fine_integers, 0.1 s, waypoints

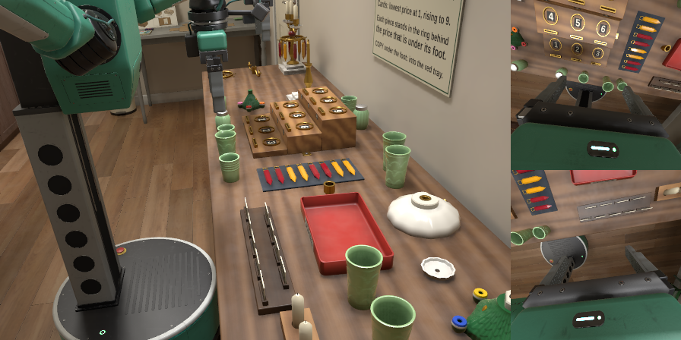R 345 -468 1077, 0 0 -100, 0 -100 0, 110. L 503 -35 1110, 0 0 -100, 0 -100 0, 110. Base. Camera 319 -1250 1313, 10 88 -46, 99 -14 -6
34475,-46809,107709,-31372,-2,78,11000,50291,-3479,110969,-31368,-14,71,11000,0,0,0

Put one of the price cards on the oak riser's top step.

34362,-46683,107809,-31405,-6,25,11000,50196,-3338,111044,-31403,-15,14,11000,2704,-1880,-90
